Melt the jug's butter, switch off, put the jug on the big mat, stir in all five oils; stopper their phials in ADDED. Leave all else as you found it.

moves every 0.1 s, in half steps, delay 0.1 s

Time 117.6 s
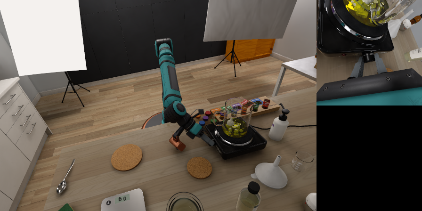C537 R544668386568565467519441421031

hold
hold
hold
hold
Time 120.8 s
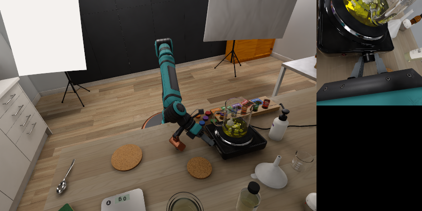C537 R544668386568565467519441421031

hold
hold
hold
hold
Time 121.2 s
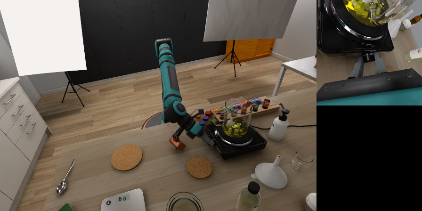C537 R544668386568565467519441421031

hold
hold
hold
hold
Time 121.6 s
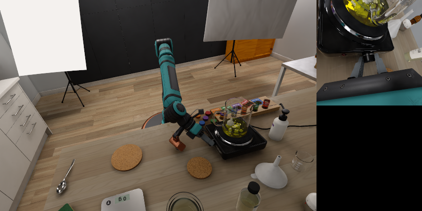C537 R544668386568565467519441421031

hold
hold
hold
hold
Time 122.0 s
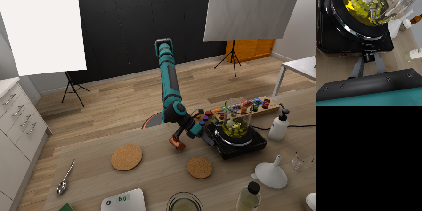C537 R544668386568565467519441421031

hold
hold
hold
hold
